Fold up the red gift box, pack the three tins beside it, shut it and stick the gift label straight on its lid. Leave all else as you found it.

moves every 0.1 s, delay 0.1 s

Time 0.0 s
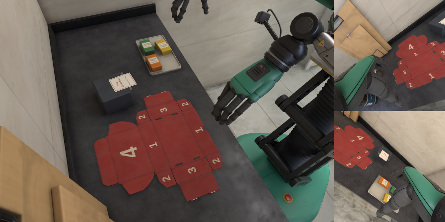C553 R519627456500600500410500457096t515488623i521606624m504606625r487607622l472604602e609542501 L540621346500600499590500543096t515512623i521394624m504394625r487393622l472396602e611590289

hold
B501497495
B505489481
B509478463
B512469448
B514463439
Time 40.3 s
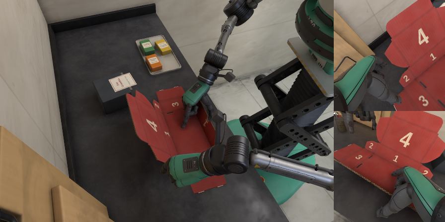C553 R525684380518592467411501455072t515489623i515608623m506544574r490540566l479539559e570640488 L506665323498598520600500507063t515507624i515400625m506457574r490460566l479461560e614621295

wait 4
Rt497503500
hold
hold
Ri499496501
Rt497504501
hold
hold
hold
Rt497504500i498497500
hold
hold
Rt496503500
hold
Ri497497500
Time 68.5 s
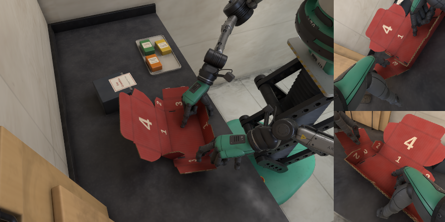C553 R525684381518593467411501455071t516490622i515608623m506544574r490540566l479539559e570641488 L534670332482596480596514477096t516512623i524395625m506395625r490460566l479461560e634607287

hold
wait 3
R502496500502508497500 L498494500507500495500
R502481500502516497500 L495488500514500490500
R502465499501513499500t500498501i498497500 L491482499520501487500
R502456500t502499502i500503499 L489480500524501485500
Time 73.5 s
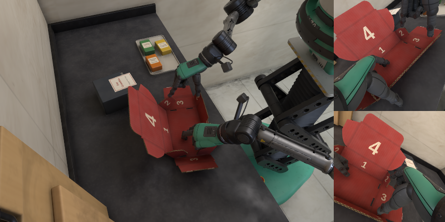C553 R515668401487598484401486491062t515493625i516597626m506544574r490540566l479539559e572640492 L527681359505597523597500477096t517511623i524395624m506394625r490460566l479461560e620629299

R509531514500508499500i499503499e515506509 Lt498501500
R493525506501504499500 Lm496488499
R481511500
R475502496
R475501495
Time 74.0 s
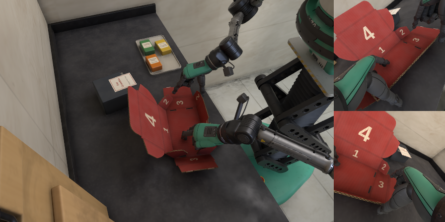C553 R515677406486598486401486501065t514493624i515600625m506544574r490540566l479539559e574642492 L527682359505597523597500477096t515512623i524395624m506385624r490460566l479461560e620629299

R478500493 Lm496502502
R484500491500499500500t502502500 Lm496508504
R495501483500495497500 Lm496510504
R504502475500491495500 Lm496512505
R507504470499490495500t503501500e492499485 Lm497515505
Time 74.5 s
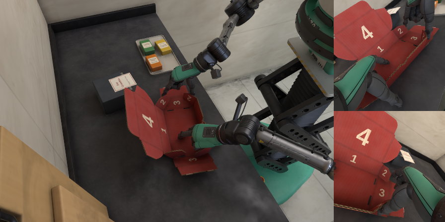C553 R508676401489598486401488497064t513493624i515600625m506544574r490540566l479539559e571641488 L526682359506597523597500477096t515512623i524395624m506379622r490460566l479461560e620629299

R507506469498493496500e493500483 Lm497517505
R506508470497496497500t508500501 Lm498519505
R506510472496499497500t514501502 Lm499522504
R504508479t517501502 Lm500523504
R502505488t512499501 Lm500524503
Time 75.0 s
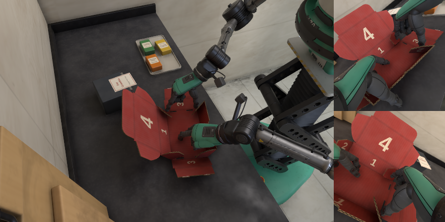C553 R511679386498598481401495486062t514495624i515600625m506544574r490540566l479539559e568642478 L526682359505597523597500478096t515512623i524395624m504384623r490460566l479461560e620629299

Lm500525503
R500501502t503498500 Lm500526503
R498497511501500500500t500498499 Lm500525503
R495494520503500500500 Lm500524504
R494494523t497498499 Lm500524504
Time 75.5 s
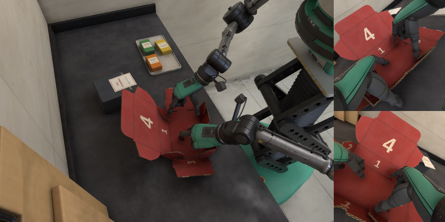C553 R511679387497598482401495486063t522495625i515600625m506544574r490540566l479539559e568642480 L525682359505597523597500478096t515513623i524395624m506392623r490460566l479461560e620629299

R495495522t495498499 Lt500499501
R497497517501500500500t495499500
R497497512t496500500 Lm498516503
R498497508 Lt500497501m498515503
R498496508 Lm498514503
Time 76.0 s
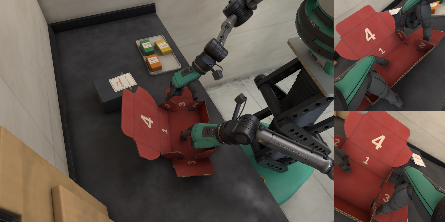C553 R510676397497599484401495486065t516493624i515600625m506544574r490540566l479539559e569640487 L525681359505597523597501478096t515513622i524395624m507398625r490460566l479461560e620629299

R498491508t499500500 Lm498513503
R498485507e495493507 Lm498512503
R498479505 Lm498511503
R498476505500499500500t500504500i500496500 Lm498510502
R497478507500495502500t500509500i500491500 Lm498509502
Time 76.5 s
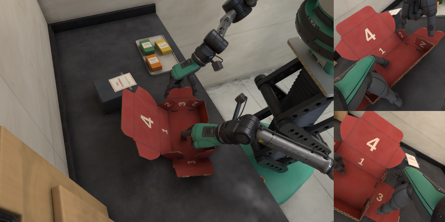C553 R509669400497599484401495486064t515493624i515600625m506544574r490540566l479539559e567637490 L525681359505597523597501478096t515512623i524395624m507398626r490460566l479461560e620629299

R496484510501489504500t500511498i500488495 L505514500m498508502
R500494515504483505500t500511493i500489491 Lt501499500
R506504520506480506500t500511487i501489484 Lm498507502
R512516522508478506500t501511485i501490487 Lm498506502
R515524521508480505500t500505491i500497493 Lt500499500m498505502
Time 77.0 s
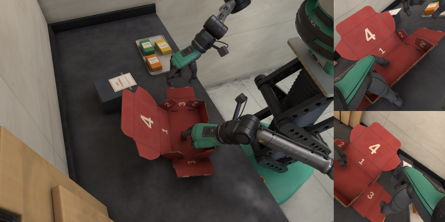C553 R510665408492599488409488461036t516511615i516580613m506544574r490540566l479539559e570631504 L525681359505597523597501477096t516512623i524395624m506398626r490460566l479461560e620629299

R512525515505488502500t500503495i500500499 Lm498505502
R508522509502495500500t500503499i500498500 Lm498504502
R503513503t500501498i500498499 Lm498504502
Rt500502500i500498499 Lt500500499m498503502
Rt500507499i501494498m500500497r500501498l500500498 Lt500502499
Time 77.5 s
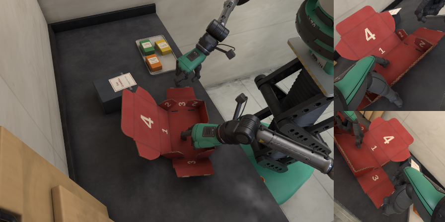C553 R516674414490599493417488446029t516517608i516576608m506544574r490540566l479539559e574630510 L526681359505597523597500478096t515512622i524395624m506397625r490460566l479461560e620629299

Rt500501499i500500499m500500501r500500501l500500501 Lt499504498m498502502
R500505500500501500500r500500501 Lt499504499m498502502
R509522499500504500500e507507498 Lt499502499m498501502
R515536498500506500500 Lt500499502m498500502
R511534498 Lt501497502
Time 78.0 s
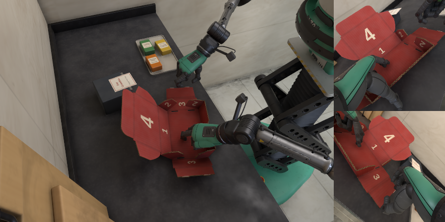C553 R519680414490599494415488449027t516518607i516576607m506544575r490540566l478539560e577633509 L526681359505597523597501478096t514517620i524395624m506397625r490460566l479461560e620629299

R503523499 Lt501496502m498499502
R497514499 Lm498499502
R495509499 Lm498498502
R491510500
R487509500
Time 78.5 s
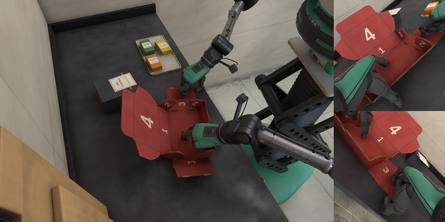C553 R520687413489599494414487451028t515518606i516576607m506544575r490540566l478539560e578635507 L526681359505597523597501478096t515513623i524395624m506394626r490460566l479461560e620629299

R486509500500501500500
R488509500 Lm498499502
R491510501
R492509501 Lm499500501
R493508501 Lm499500501
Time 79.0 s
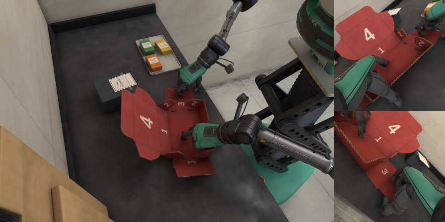C553 R517687413490599494413488451029t517516607i516576607m506544575r490540566l478539560e577635506 L527681359505597523597501478096t515512623i524395624m506393626r490460566l479461560e620629299

R494507501
R495505501
R495502501t498502499
R495500501501500501500
R495496500502500502500 Lm498501502
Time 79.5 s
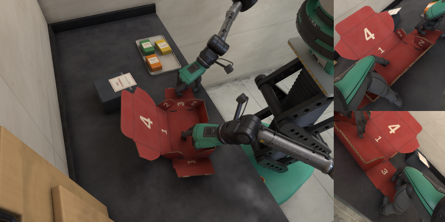C553 R517687413490599494413488451028t517517607i516576607m506544575r490540566l478539560e577635506 L526682359505597523597501478096t515512623i524395624m506393625r490460566l479461560e620629299

R496490499504500503500t498501500
R497486497505501503500
R498482494506501503500
R498479491507501504500
R498477488508500506500
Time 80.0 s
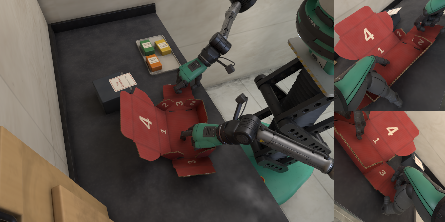C553 R515680412484599503413488451027t515518607i516576607m506544575r490540566l478539560e574636502 L526682359505597523597500478096t515512623i524395624m507393625r490460566l479461560e620629299

R499478484509499507500t501499500e485500481
R501481481509498507500e484500478 Lm498502502
R501483478508497506500
R501487477505497505500
R501489477502497504500
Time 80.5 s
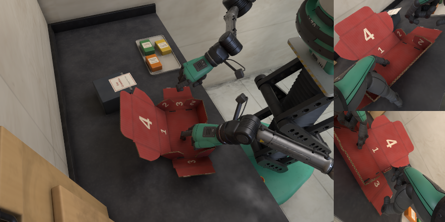C553 R516669403472595516417485447028t516517607i516576607m506544575r490540566l478539560e567637491 L526682359505597523597501478096t515512623i524395624m507393625r490460566l479461560e620629299

R501493477500497502500
R501496478499497501500
R500499480499497501500 Lm497503502
R500500483499497501500
R499500488
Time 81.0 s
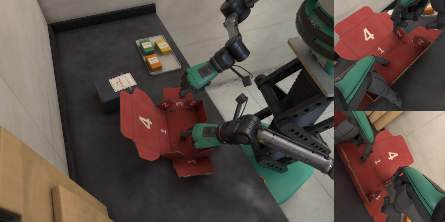C553 R517666392467593515420481442028t516517607i516576607m506544575r490540566l478539560e565638483 L526682359505597523597501478096t515512623i524395624m507393625r490460566l479461560e620629299

R498501496
R498501507500501499500
R498502517501502499500
R496505526501504498500e503496520
R496509530501504497500
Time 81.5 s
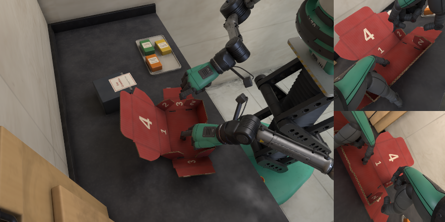C553 R517666395468593515420482443028t516517607i516576607m506544575r490540566l478539560e565637487 L526682359505597523597501477096t515512623i524395624m506393625r490460566l479461560e620629299

R502513530499504495500
R510514525496503494500 Lm498504502
R515510518496502496500
R515505510498501497500
R509502504499501498500
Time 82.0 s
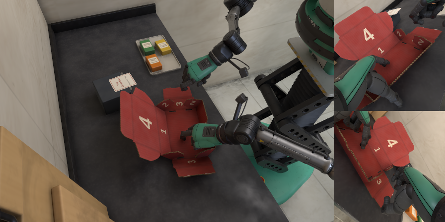C553 R521672408476596513416485448028t516517607i516576607m506544575r490540566l478539560e572637498 L526682359505597523597501478096t515512623i524395624m506393625r490460566l479461560e620629299

hold
R499501499
hold
R496504502498499498500 Lm497504503
R485517514489497492500
